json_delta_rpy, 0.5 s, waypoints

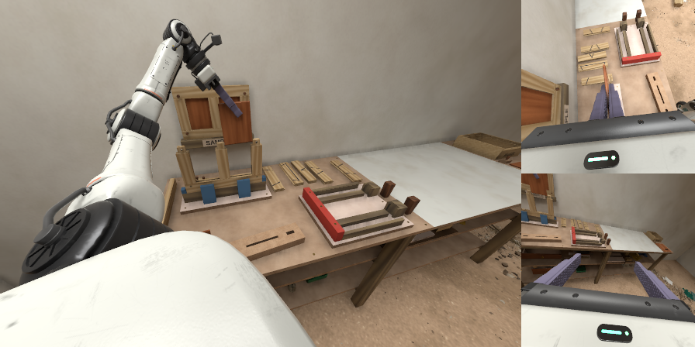R 375 -335 419, 65 66 -38, 75 -64 18, 128. L 400 660 387, 55 -18 -81, -31 -95 0, 5. Base. Head 57 33. Camera 119 75 544, 46 70 -55, 84 -55 0

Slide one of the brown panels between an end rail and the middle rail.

{"right": {"position": {"x": -0.2, "y": 0.0, "z": 0.0}}, "left": {"position": {"x": 2.5, "y": -1.6, "z": -19.3}, "rotation": {"roll": 0.5, "pitch": 1.7, "yaw": 0.0}, "grip": 0.00}, "base": {"forward": -0.1, "left": 0.0, "turn_left": 0.0}}
